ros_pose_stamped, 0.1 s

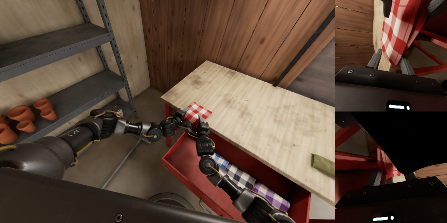R 600 -87 826, 95 11 -29, 30 -16 94, 53. L 647 -7 831, 85 -41 -34, -29 17 -94, 49. Base. Camera 126 14 1458, 63 12 -77, 18 -98 0
right_pose: {position: {x: 0.5995, y: -0.0868, z: 0.8264}, orientation: {x: 0.589, y: 0.544, z: 0.484, w: 0.351}}
right_gripper: {position: 0.0526}
left_pose: {position: {x: 0.6467, y: -0.0071, z: 0.8310}, orientation: {x: -0.427, y: 0.698, z: -0.483, w: 0.312}}
left_gripper: {position: 0.0490}
base: {forward: 0.0000, left: 0.0000, turn_left: 0.000}

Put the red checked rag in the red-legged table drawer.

right_pose: {position: {x: 0.5973, y: -0.0852, z: 0.8333}, orientation: {x: 0.589, y: 0.544, z: 0.484, w: 0.351}}
right_gripper: {position: 0.0435}
left_pose: {position: {x: 0.6443, y: -0.0046, z: 0.8359}, orientation: {x: -0.427, y: 0.698, z: -0.483, w: 0.312}}
left_gripper: {position: 0.0420}
base: {forward: 0.0000, left: 0.0000, turn_left: 0.001}
